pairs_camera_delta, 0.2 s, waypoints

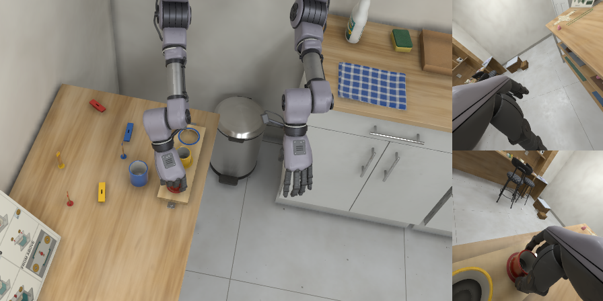R -157 99 1654, -9 57 82, 45 76 -47, 28, tips 15 16 124, 23 74 126, 5 45 62, -12 43 55, -28 40 51. L 167 70 1508, -10 57 81, -15 -82 56, 96, tips 15 12 123, 26 -105 124, 5 -106 125, -16 -106 122, -40 -102 103. Base. Camera 1452, 10 -57 -81

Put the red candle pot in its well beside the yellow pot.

R: position x=+0 y=-1 z=-2 rotation rx=-0.3 ry=-0.3 rz=-0.5 grip=+7 thumb thumb_x=+0 thumb_y=-6 thumb_z=+0 index index_x=+1 index_y=+8 index_z=+0 middle middle_x=+0 middle_y=-1 middle_z=+3 ring ring_x=+0 ring_y=-1 ring_z=+3 little little_x=+0 little_y=-1 little_z=+2 | L: position x=+0 y=+0 z=+0 | base forward=+0 left=+0 turn_left=+0.0
